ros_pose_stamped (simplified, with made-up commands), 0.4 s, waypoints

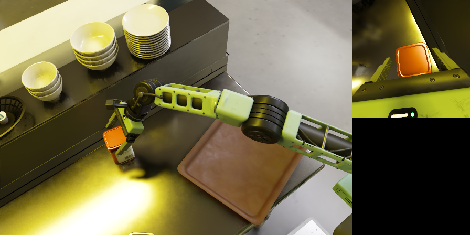R 837 417 989, 13 64 -75, 98 -19 0, 100. Camera 258 512 1918, 47 -27 -84, -57 -82 -5
pose: {position: {x: 0.8374, y: 0.4170, z: 0.9892}, orientation: {x: -0.723, y: -0.595, z: -0.271, w: 0.223}}
gripper: {position: 0.0999}

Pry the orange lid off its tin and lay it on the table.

pose: {position: {x: 0.8377, y: 0.4169, z: 0.9890}, orientation: {x: -0.723, y: -0.595, z: -0.271, w: 0.223}}
gripper: {position: 0.0749}
